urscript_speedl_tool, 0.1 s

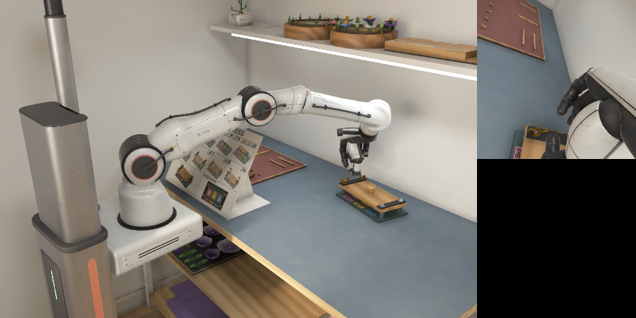R 397 703 1569, 1 100 3, -14 -3 99, 21, tips 24 37 155, 24 97 157, 9 62 105, -14 57 94, -31 56 85. Base. Camera 799, 0 38 92, 100 1 0

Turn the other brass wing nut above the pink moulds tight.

speedl(in_tool([0.039, -0.030, 0.037, 0.06, 0.07, -0.46]), a=5)
rq_move(215)
set_thumb([0.000, 0.000, 0.000])
set_index([0.000, 0.000, 0.000])
set_middle([0.000, 0.000, 0.000])
set_ring([0.000, 0.000, 0.000])
set_little([0.000, 0.000, 0.000])
set_base([0.000, 0.000, 0.00])
